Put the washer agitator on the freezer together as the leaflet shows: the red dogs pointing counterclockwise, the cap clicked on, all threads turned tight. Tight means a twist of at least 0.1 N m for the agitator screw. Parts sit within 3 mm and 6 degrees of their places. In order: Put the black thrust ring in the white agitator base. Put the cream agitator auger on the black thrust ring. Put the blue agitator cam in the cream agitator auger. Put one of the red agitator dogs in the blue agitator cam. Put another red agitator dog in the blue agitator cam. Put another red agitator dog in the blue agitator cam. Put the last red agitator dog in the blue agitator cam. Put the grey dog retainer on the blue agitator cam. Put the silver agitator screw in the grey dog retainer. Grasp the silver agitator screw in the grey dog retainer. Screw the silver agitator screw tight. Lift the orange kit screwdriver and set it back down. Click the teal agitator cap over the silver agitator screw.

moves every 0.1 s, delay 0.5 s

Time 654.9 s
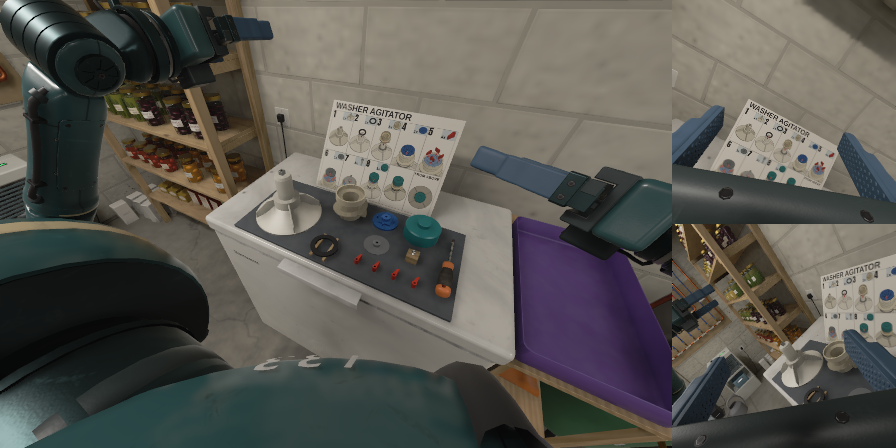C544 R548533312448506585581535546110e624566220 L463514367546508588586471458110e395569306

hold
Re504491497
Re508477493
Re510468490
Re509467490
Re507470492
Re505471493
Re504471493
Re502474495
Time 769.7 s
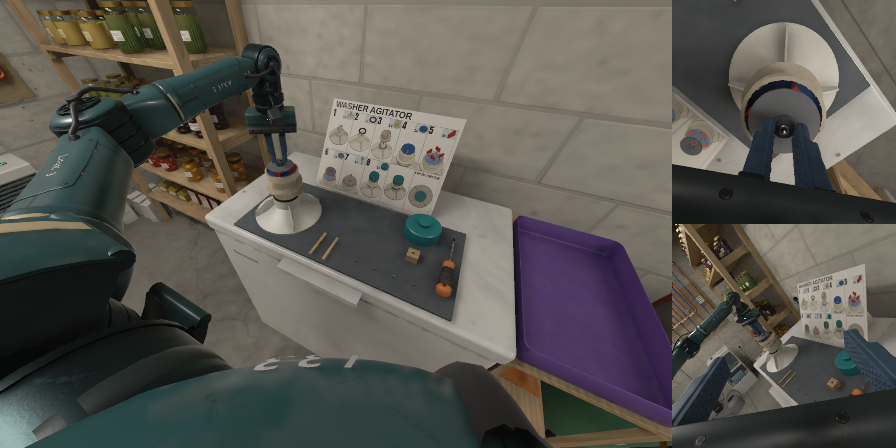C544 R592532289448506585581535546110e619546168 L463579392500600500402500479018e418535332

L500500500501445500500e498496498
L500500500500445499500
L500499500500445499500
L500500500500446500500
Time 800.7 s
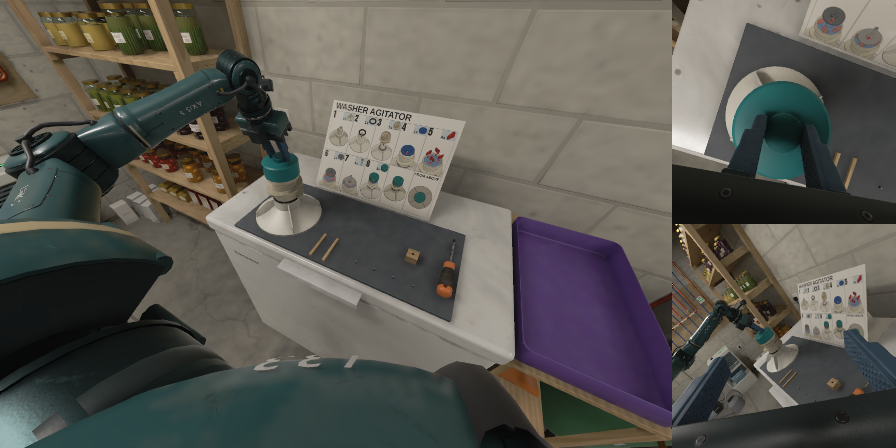C544 R592533289448506585581535546110e619546169 L463576393513594533593500462034e404544324

L500516500
hold
hold
L500512500
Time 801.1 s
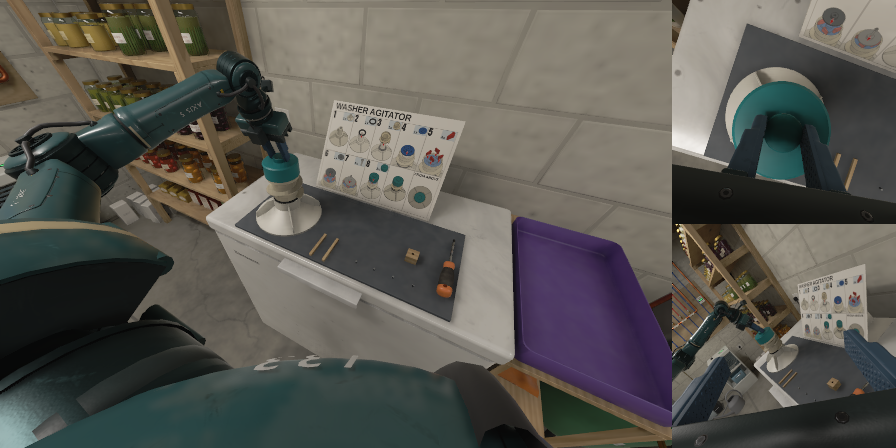C544 R592533289448506585581535546110e619546169 L463576393513593534593501462034e404544324

L500508500
L500504500
L500501500498500500521
L500500500498500500500
hold
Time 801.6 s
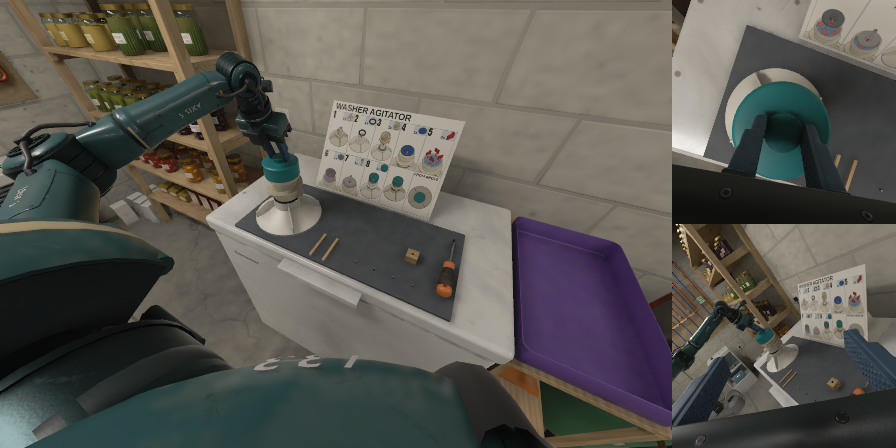C544 R592533289448506585581535546110e619546169 L463576393514593534593500462034e403544324

hold
L500499500
L500493500
L500485499
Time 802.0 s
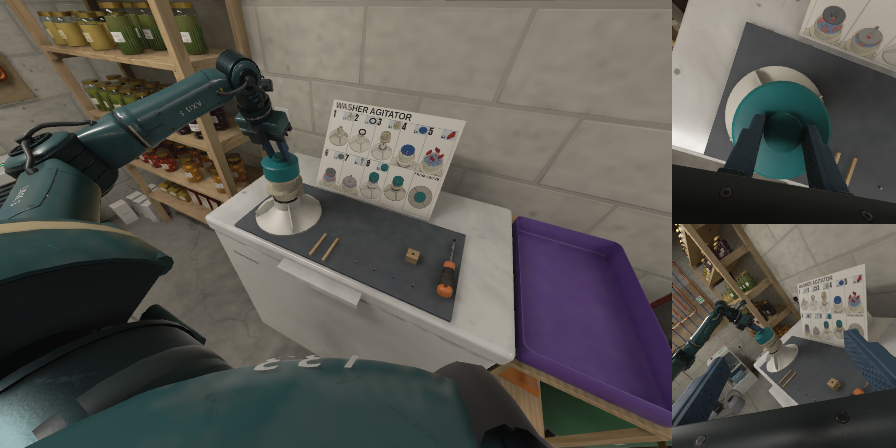C544 R592533289448506585581535546110e619546168 L463576393513594532593500462046e404544324

L500475493
L499468484
L498468470
L496472460
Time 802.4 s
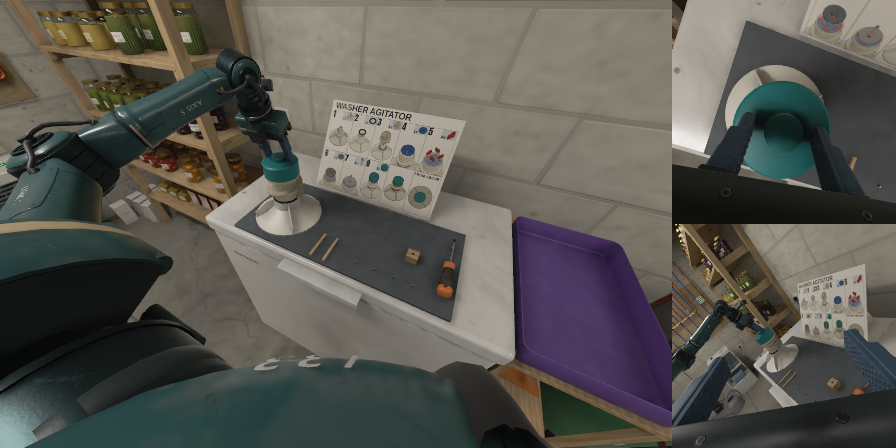C544 R592533289448506585581535546110e619546168 L463576393513594531593500462055e404544324

L496478457
L496481461
L498486470
L499491481
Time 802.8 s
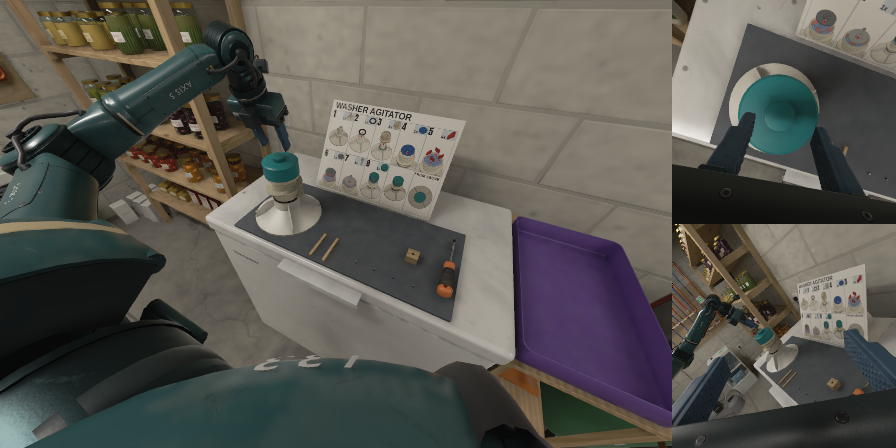C544 R592533289448506585581535546110e619546168 L463565388513594532592500462055e404541324

L500496491
hold
hold
hold
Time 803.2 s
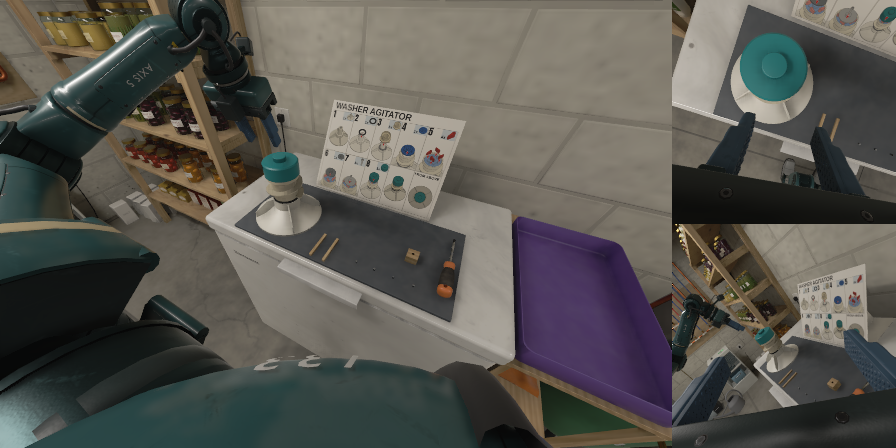C544 R592533289448506585581535546110e619546168 L461555370513594532593500462055e397538318

hold
hold
hold
hold
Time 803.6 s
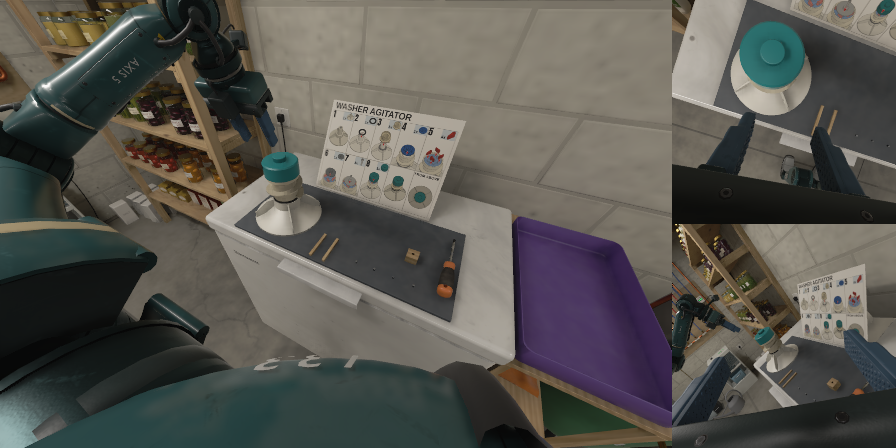C544 R592533289448506585581535546110e619546168 L461554368513594532593500462055e397538317

hold
hold
hold
hold
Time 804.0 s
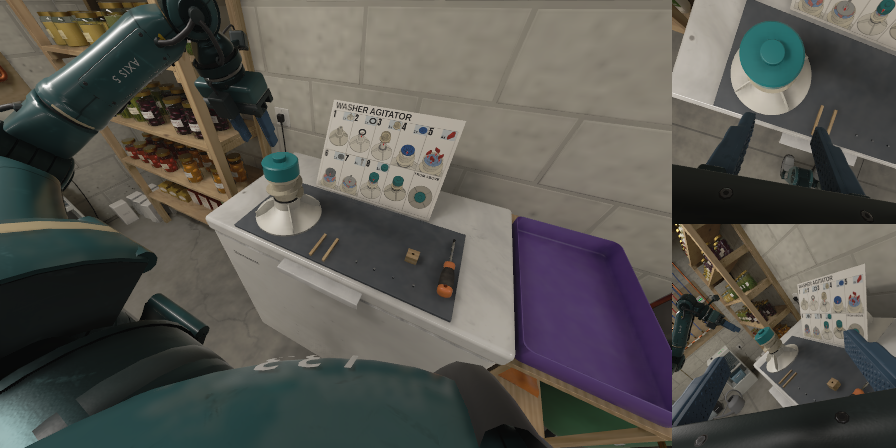C544 R592533289448506585581535546110e619546168 L461554368513594531593500462055e397538317

hold
hold
hold
hold
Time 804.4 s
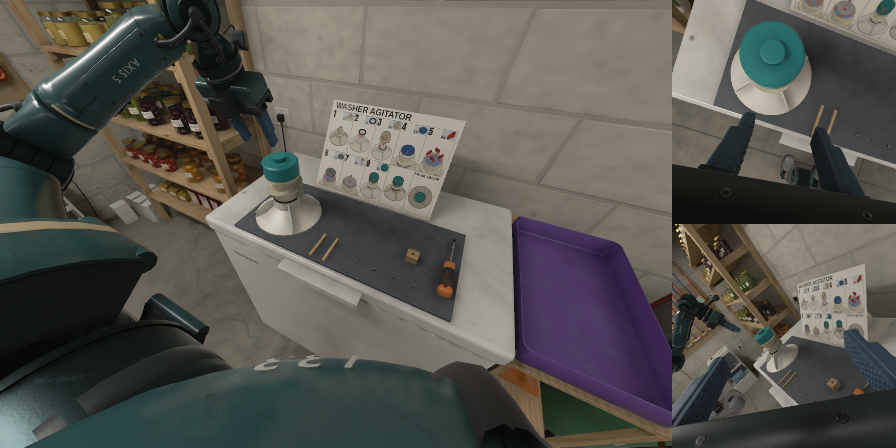C544 R592533289448506585581535546110e619546168 L461554368513594531593500462055e397538317

done
